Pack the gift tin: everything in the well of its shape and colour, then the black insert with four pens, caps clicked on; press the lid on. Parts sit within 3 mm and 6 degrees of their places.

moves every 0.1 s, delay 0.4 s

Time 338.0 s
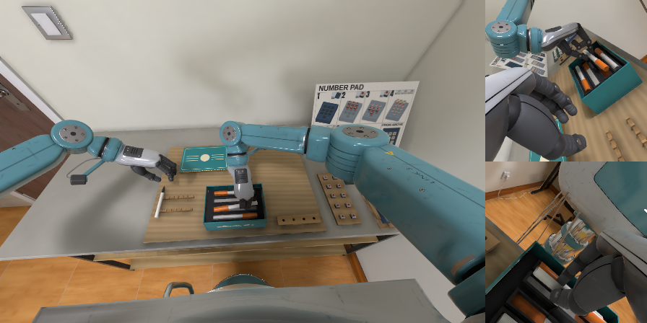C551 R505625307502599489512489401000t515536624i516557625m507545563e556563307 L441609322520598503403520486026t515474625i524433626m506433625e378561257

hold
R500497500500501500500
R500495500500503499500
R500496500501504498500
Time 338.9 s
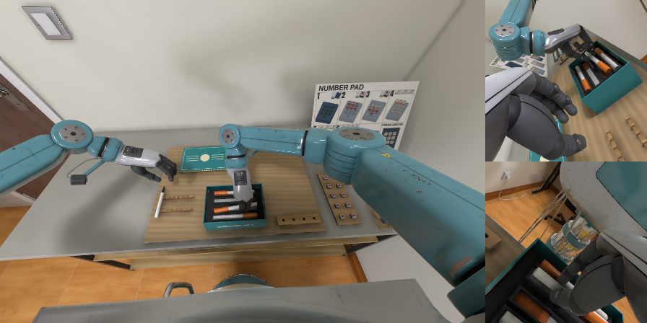C551 R505626307504599490509490401000t515536624i516557625m507545563e556563307 L441609322520598503403520486026t515474625i524433626m506433625e378561257

R500505500
Rt502510496
hold
hold
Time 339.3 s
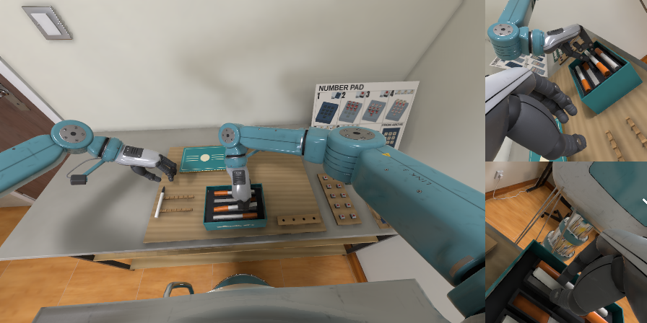C551 R504626308507599490503490401000t515536624i516557625m507545563e556564306 L441609322520598503403520486026t515474625i524433626m506433625e378561257

R498500500501501500500
R497500500501501499500t501508498i501492497
R497499500500501499500t500503499i500497499
Rt500499500i500501500
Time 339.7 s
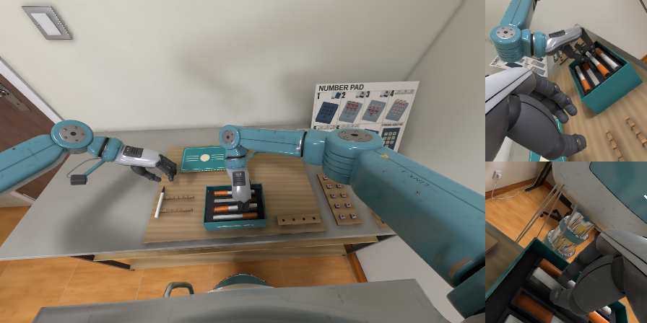C551 R504627308507599490503489401000t515536623i516557625m507545563e556564306 L441609322520598503403520486026t515474625i524433626m506433625e378561257

R500500500t500499500i500501500
Rt500498500i500502500
hold
hold
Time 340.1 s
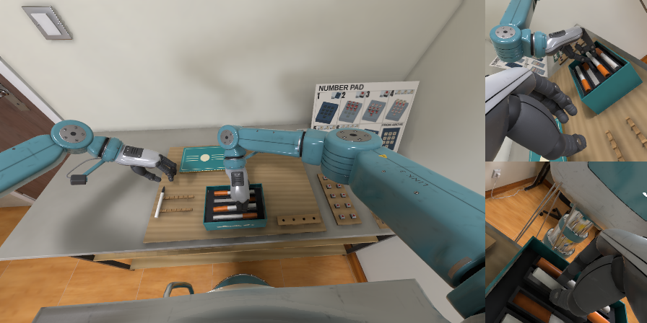C551 R503627308508599490501490401001t515535624i516557625m507545563e555564306 L441609322520598503403520486026t515474625i524433626m506433625e378561257

Ri500503500m500500502
Rm500497504
Rt500499501m500500505
Ri499501500m500498506
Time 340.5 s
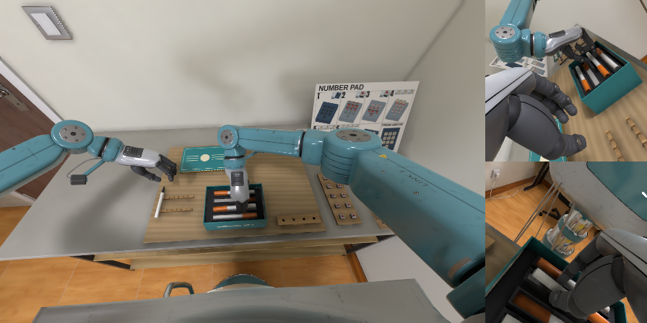C551 R503627307508599490501490401004t515533624i516559625m507545563e555564306 L441609322520598503403520486026t515474625i524433626m506433625e378561257

Rm499500507
hold
R500498500m499501503
R500491500m500501502e502492503
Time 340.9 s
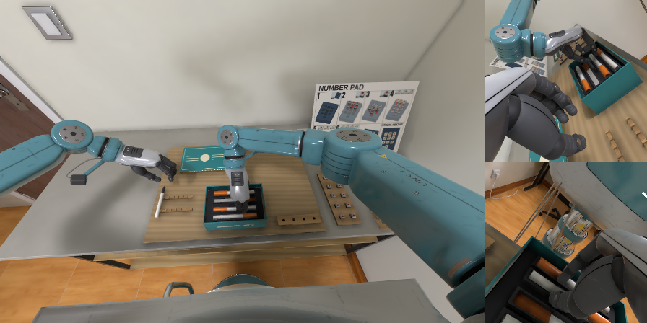C551 R504627307508599490501490401005t515532624i516562625m507544567e555564306 L441609322520598503403520486026t515474625i524433626m506433625e378561257

R500481500
R500472500
R500468500
R500472500
